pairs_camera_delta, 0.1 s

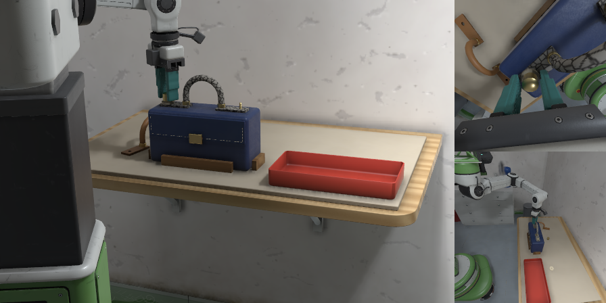R -145 -141 1733, 3 95 32, 57 25 -78, 33. Base. Camera 595, -3 -95 -32

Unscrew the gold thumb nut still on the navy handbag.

position x=+0 y=+0 z=+0 rotation rx=+0.0 ry=-0.1 rz=-0.1 grip=-33 | base forward=+0 left=+0 turn_left=+0.0
